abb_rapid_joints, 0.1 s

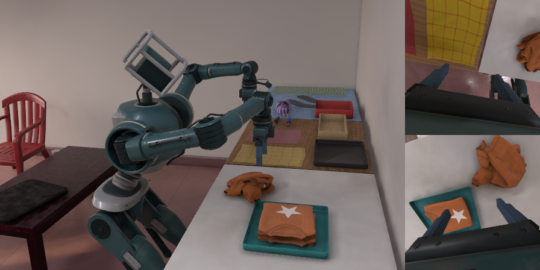R joints 106 13 -89 83 -75 97 -108, 460 -6 199, 0 0 -100, 1 100 0, 106. L joints 7 110 7 107 114 -97 17, 342 440 233, 0 0 -100, -4 -100 0, 103. Torso joints 267. Base. Camera 668 -1529 781, -26 92 -31, 97 26 -3
T_ROB_R: MoveAbsJ [106.0,13.4,-88.8,83.3,-75.0,96.5,-108.4], vmax, fine, tool0;
T_ROB_R: g_MoveTo 105.6;
T_ROB_L: MoveAbsJ [7.1,110.3,7.5,107.4,113.9,-97.4,16.7], vmax, fine, tool0;
T_ROB_L: g_MoveTo 103.1;
Set_torso [267.0];
Set_base [0.0,0.0,0.0];

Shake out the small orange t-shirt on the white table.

T_ROB_R: MoveAbsJ [105.9,13.5,-89.1,84.4,-75.1,96.0,-105.3], vmax, fine, tool0;
T_ROB_R: g_MoveTo 102.6;
T_ROB_L: MoveAbsJ [3.9,110.9,9.7,108.7,114.2,-95.6,13.5], vmax, fine, tool0;
T_ROB_L: g_MoveTo 101.3;
Set_base [0.1,0.0,0.0];
